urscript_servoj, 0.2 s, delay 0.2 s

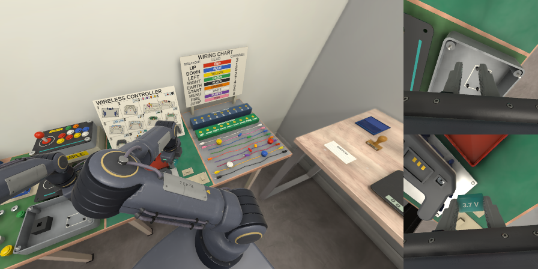R joints -59 69 -81 111 -122 -60 99, 425 -171 894, 0 0 -100, 62 -79 0, 39. L joints -5 41 -2 92 -30 53 -62, 511 205 892, -1 8 -100, -100 -8 0, 26. Torso joints 515. Base. Camera 37 -46 1527, 53 -40 -75, -60 -80 0
servoj([-1.0328, 1.2110, -1.4194, 1.9439, -2.1247, -1.0550, 1.7316]) # right
rq_move(165) # right
servoj([-0.0876, 0.7184, -0.0271, 1.6041, -0.5244, 0.9240, -1.0801]) # left
rq_move(196) # left
set_torso([0.515])
set_base([0.000, 0.000, 0.0000])

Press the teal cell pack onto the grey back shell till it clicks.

servoj([-1.1195, 1.2841, -1.4517, 1.9323, -2.0719, -1.1263, 2.0996]) # right
rq_move(191) # right
servoj([-0.0732, 0.7039, -0.0340, 1.6236, -0.4381, 0.8762, -0.9436]) # left
set_base([0.000, 0.000, -0.0001])
